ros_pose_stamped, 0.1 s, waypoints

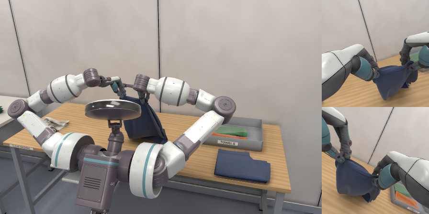R 645 31 1157, 29 17 -94, 95 1 30, 4, tips 22 47 152, 30 72 154, 6 71 154. L 646 172 1183, 29 -35 -89, -95 0 -31, 1, tips 21 -47 154, 30 -67 155, 5 -69 155. Base. Camera -853 -542 1799, 88 27 -40, 29 -96 -2
right_pose: {position: {x: 0.6452, y: 0.0309, z: 1.1570}, orientation: {x: 0.682, y: 0.710, z: 0.167, w: 0.048}}
right_gripper: {position: 0.0039}
right_thumb: {thumb_x: 0.0217, thumb_y: 0.0475, thumb_z: 0.1519}
right_index: {index_x: 0.0299, index_y: 0.0722, index_z: 0.1541}
right_middle: {middle_x: 0.0055, middle_y: 0.0714, middle_z: 0.1535}
left_pose: {position: {x: 0.6458, y: 0.1717, z: 1.1833}, orientation: {x: 0.669, y: -0.706, z: 0.233, w: 0.013}}
left_gripper: {position: 0.0006}
left_thumb: {thumb_x: 0.0210, thumb_y: -0.0469, thumb_z: 0.1539}
left_index: {index_x: 0.0299, index_y: -0.0673, index_z: 0.1553}
left_middle: {middle_x: 0.0054, middle_y: -0.0685, middle_z: 0.1547}
base: {forward: 0.0000, left: 0.0000, turn_left: 0.000}

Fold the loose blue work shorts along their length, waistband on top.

right_pose: {position: {x: 0.6448, y: 0.0302, z: 1.1576}, orientation: {x: 0.682, y: 0.710, z: 0.169, w: 0.050}}
right_gripper: {position: 0.0000}
right_thumb: {thumb_x: 0.0229, thumb_y: 0.0599, thumb_z: 0.1477}
right_index: {index_x: 0.0297, index_y: 0.0635, index_z: 0.1510}
right_middle: {middle_x: 0.0063, middle_y: 0.0690, middle_z: 0.1523}
left_pose: {position: {x: 0.6446, y: 0.1710, z: 1.1836}, orientation: {x: 0.669, y: -0.706, z: 0.233, w: 0.012}}
left_gripper: {position: 0.0000}
left_thumb: {thumb_x: 0.0220, thumb_y: -0.0587, thumb_z: 0.1504}
left_index: {index_x: 0.0292, index_y: -0.0606, index_z: 0.1531}
left_middle: {middle_x: 0.0056, middle_y: -0.0658, middle_z: 0.1537}
base: {forward: -0.1036, left: -0.0006, turn_left: 0.009}
